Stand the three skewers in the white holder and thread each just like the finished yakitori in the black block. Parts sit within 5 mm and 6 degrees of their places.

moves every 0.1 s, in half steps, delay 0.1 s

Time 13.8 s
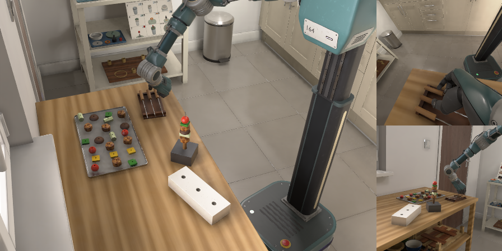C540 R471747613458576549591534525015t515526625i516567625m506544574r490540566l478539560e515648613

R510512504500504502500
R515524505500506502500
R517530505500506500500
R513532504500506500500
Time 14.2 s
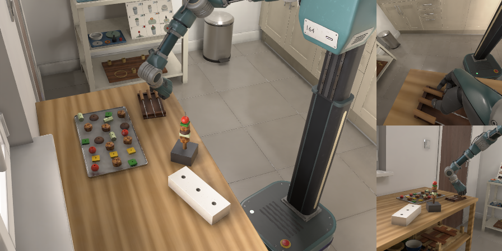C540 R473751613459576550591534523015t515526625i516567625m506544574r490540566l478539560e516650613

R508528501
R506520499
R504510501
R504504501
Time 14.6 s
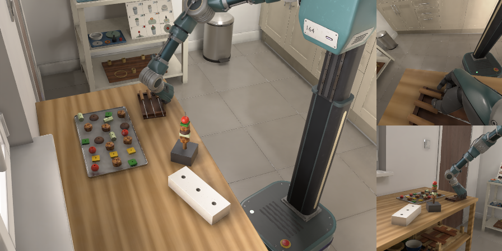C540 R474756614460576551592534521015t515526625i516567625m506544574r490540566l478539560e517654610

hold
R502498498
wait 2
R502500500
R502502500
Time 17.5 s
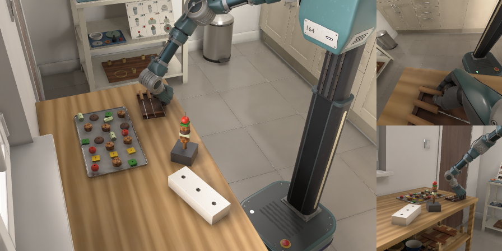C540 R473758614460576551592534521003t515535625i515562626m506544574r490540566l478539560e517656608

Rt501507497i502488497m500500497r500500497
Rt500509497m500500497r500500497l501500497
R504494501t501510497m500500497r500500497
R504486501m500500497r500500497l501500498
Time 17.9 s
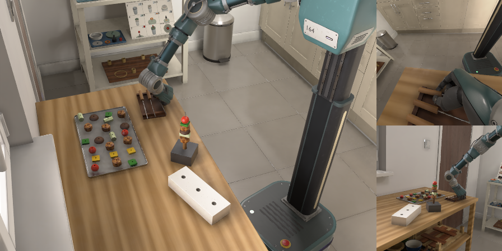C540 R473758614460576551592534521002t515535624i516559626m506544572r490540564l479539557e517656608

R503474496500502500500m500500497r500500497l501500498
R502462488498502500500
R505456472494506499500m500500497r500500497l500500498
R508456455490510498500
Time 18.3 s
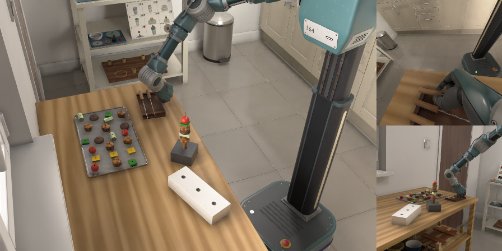C540 R473753613461576551592534520002t515535624i516559626m506544568r490540561l479539555e516653611

R509460437488516498500m500500497r500501497l500500498
R509464420484518497500
R511468413482520497500m500500497l500501498
R513468411480520499500e491488482
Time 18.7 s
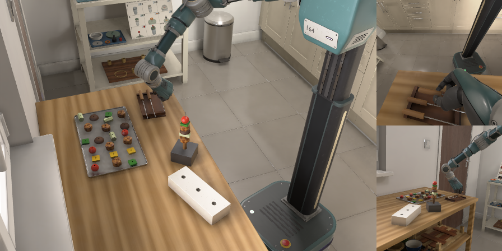C540 R475745601467581547594534508002t515535624i516559626m507544565r490540558l479540553e515649612

R513468411480520499500m500501498r499501499l500501499
R513468411480520501500
R513470411479522503500
R513470411479522503500r500502499l500501500
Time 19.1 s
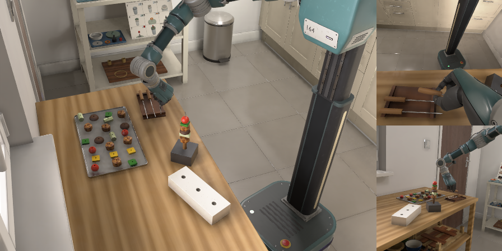C540 R477739582474588540594533490002t515535624i516559626m507545563r490541557l478541551e514647609

R513470411481520503500
R513470409481520505500
R513470409481520507500e494490487
R515470411481520507500e494490487
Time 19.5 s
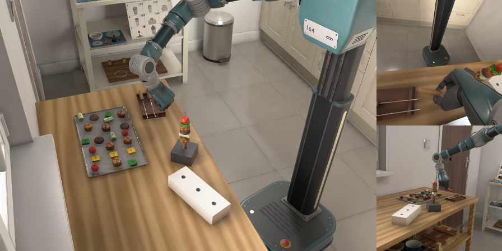C540 R479733563477592531590532471002t515535624i516559626m507545563r490543556l478542551e513646606

R515470413481520507500e494496485
R515470411480520509500e496494487
R515470409480520511500
R515470409482520511500
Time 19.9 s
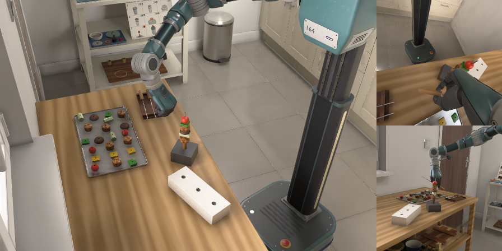C540 R481727544476595521583531454002t515535624i516559626m507545563r490543556l478542551e512644604

R514472415482520511500
R515476421482520511500
R519484434482520511500
R521492449480520511500
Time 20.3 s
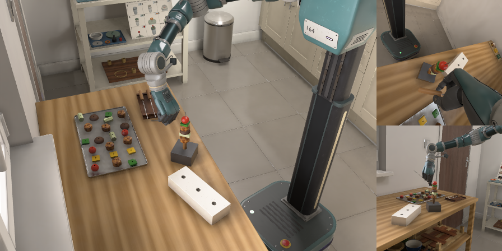C540 R484721526472595513573530439002t515535624i516559626m507545563r490543556l478542551e511644601

R521500461480520511500t503509497i501491497
R521504469480520511500
R523506471480520513500e505502519
R523506471479522515500
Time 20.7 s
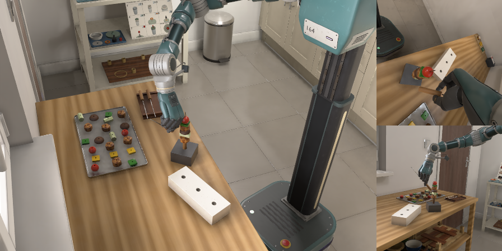C540 R487721517466594505561526425002t517535624i516559626m507545563r490543556l478542551e512645603

R525506470479522515500t499509498
R525506470481520515500
R525506472483520515500t499508498i501492498
R523506469483522517500m500500501r500500501
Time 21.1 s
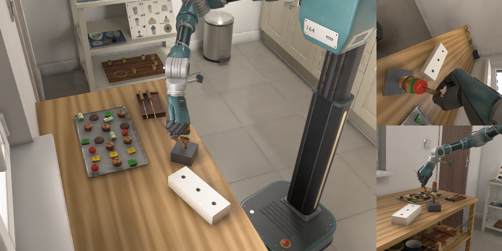C540 R491722511457590498546520414002t516535625i516559626m507545563r490543556l478542551e513646606

R525506470483522517500
R526504468483522519500
R524504468485524520500
R524506468485524520500i502490497
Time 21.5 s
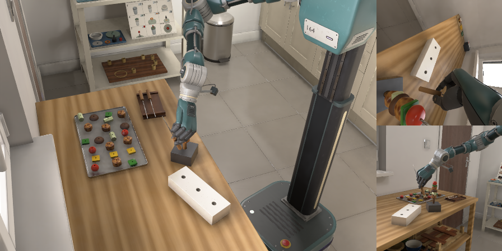C540 R496724504445584496528514405002t516535625i516560626m507545563r490543557l478542551e516657605

R524506468486524522500t501509497e524558480
R523506469488524522500r500500499
R524504468488526522500m500500499
R524504468488526522500
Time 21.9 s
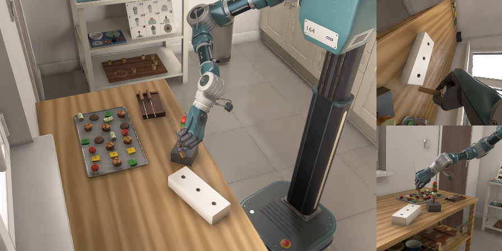C540 R499725498435576499512509401002t516536624i516559626m507545563r490543557l478542551e520666601

R524506468490524525500
R521508469492524523500
R519512473495522519500
R516514478497516516500
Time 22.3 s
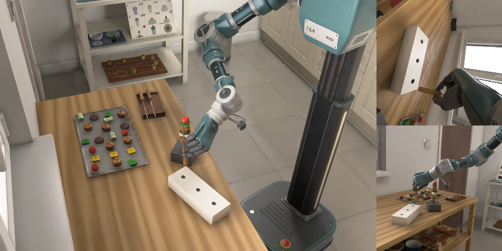C540 R503727492425565507493503400002t516536624i516559626m507545563r490543556l478542551e528678592

R513516486498510512500
R509516493
R504510499499502504500
hold
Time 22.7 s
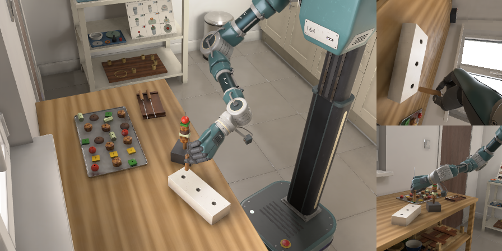C540 R505730489420559512485500401002t516536624i516559626m507545562r490543556l478542551e533683586

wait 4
R502500498
hold
hold
hold
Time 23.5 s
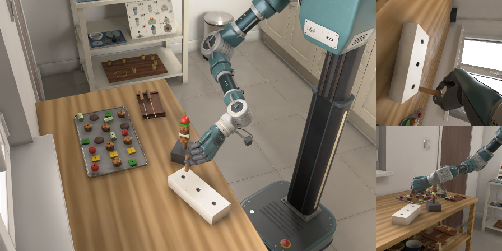C540 R505731489420559512485500401002t516536624i516559626m507545562r490543556l478542551e533683586

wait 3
R502500500
R500504500
R498506500498500500500
R498508500
R500510500498500500500
R500510500498500500500
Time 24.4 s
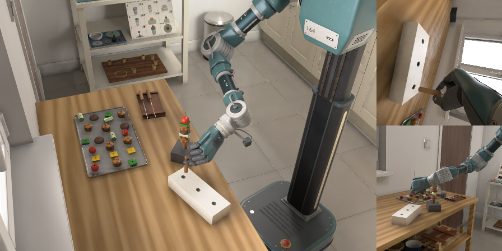C540 R504732489420559512485499401002t516536624i516559626m507545562r490543556l478542551e533684586

R498510498496500499500
R496508499
R498510500498500500500
R500508500498500500500
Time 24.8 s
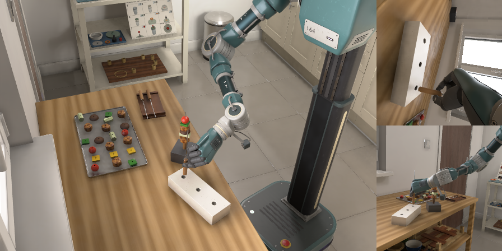C540 R504734489420560511484497401002t516536624i516559626m507545562r490543556l478542551e534684586

R500508500
R500508500498500500500t500508498i501489496
R500508500
R502506498
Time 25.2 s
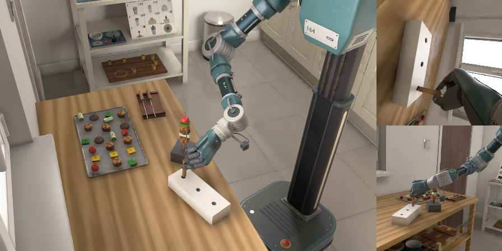C540 R503736489421560510484496401002t516535624i516559626m507545562r490543556l478542551e534685586

R502504498
R504504501
R504504501
R502504500
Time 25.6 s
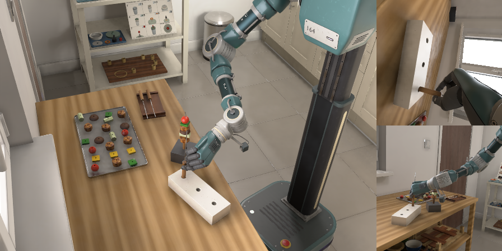C540 R503738489421560510484496401003t516534625i516558625m507545562r490543556l478542551e535685586

Ri501492497
R502502500
R504502499
Re494494497
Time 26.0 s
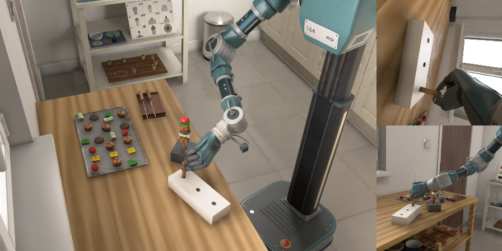C540 R503738489421560510484496401003t515534625i516558625m507545562r490543556l478542551e535685586

hold
R500498500
hold
R502502500
